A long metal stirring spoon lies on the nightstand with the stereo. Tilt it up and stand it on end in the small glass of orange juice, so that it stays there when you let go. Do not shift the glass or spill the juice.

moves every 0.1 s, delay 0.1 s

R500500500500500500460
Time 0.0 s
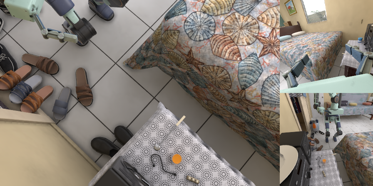C580 R461636329596518478480489403138e405539364

R505503498497501502460
R514508495493503506460
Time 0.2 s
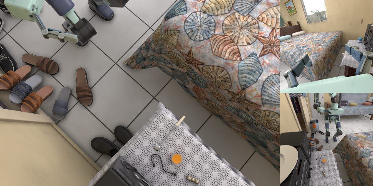C580 R461636328596518477479487403127e406539364

R524514492489505511460
R532519489485507515460
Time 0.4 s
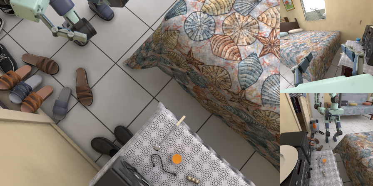C580 R466639326593523472477478405100e409537364

R537522487483507518460
R539524486483506520469
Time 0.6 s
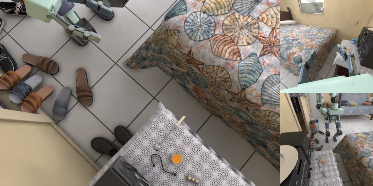C580 R474644323588531464476463410071e415536364

R538524485484506520500
R539525485485505520500
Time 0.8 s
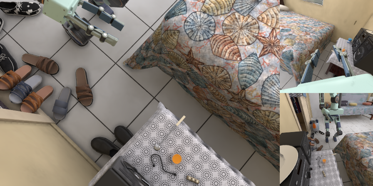C580 R483649320581538456479449417055e422535363

R539526484486504520500
R539526484487504520500
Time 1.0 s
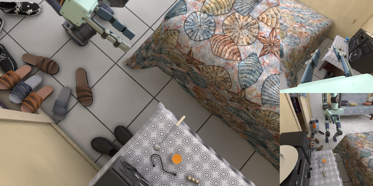C580 R491654316574544450485438423055e432536362

R532522486489503518500
R524516489492502513500
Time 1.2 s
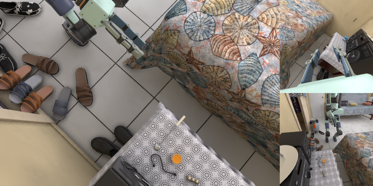C580 R499659313567550444493430429055e442538362

R518512491494501510500
R517512492495501509500e532505506
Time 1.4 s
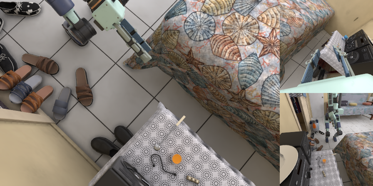C580 R503662311562552442497426432055e448539362

R515514493496501509500e550506516
R512513494497501508500e565508527
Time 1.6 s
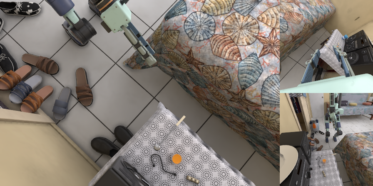C580 R506665310559554440502425434055e458541365

R510508494497501506500e569511537
R507506494497501505500e566517541
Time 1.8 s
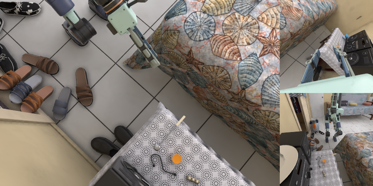C580 R508667308556556439506424436055e473543372

R508505494497501504500e563522545
R508506494497501505500e559529546
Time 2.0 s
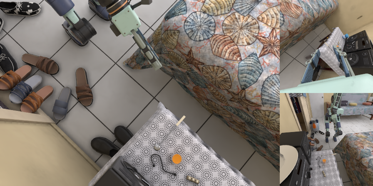C580 R510668307554556438508423437055e486548381

R509505494497501505500e553533547
R508505494497501505500e545536545
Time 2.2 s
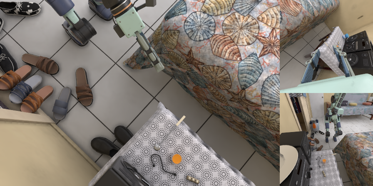C580 R512669306552557437511422439055e497554390

R509506494497501505500e540540544
R516512489495501509500e541557551
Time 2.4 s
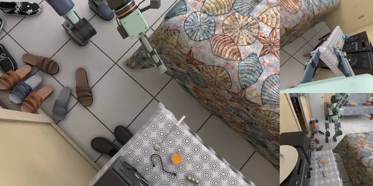C580 R514671305550558435514421440055e506563399

R525519483493500513500e537566552
R530524479492500517500e524559538
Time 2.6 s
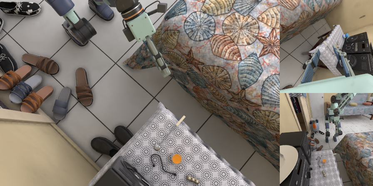C580 R518673303546559434519420442055e510569405

R529527475492500518500e515552524
R526527475492500517500e510552515
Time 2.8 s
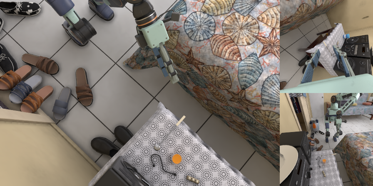C580 R526680296537561430532421448055e517587415

R521526476493500516500e507550510
R514521479495500513500e503541502
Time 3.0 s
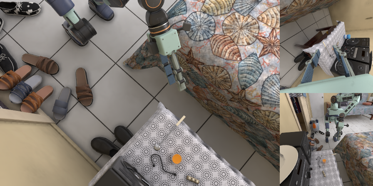C580 R532685291530561427542423452055e519597417

R508517482497500510500e501530497
R502512488498500506500
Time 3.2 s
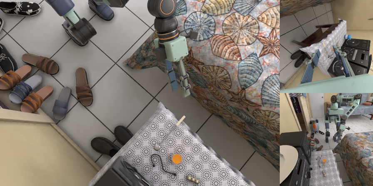C580 R534689287525562426548425454055e519604417

R501503494
hold
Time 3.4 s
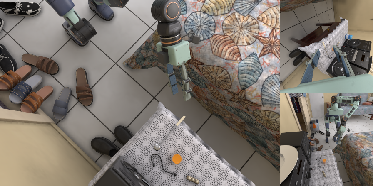C580 R534690286524561425549426455055e519606416

hold
R500502499500500500470
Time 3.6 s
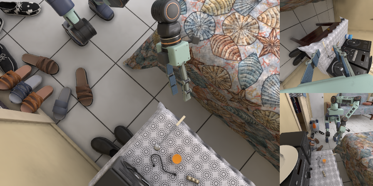C580 R534690286524561425549425455055e519606416

R502508495
R505516490
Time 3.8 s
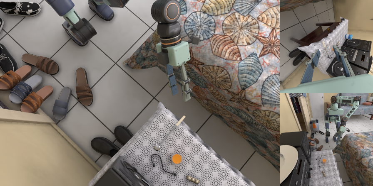C580 R534691285524561425549426455048e519607415

R507524484
R509528479e495528479
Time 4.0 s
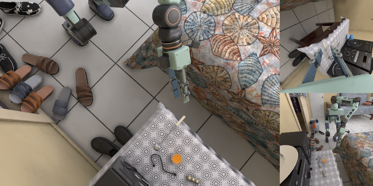C580 R536696282524561425549426455025e518611411

R509529477e493529476
R509528477e491525474
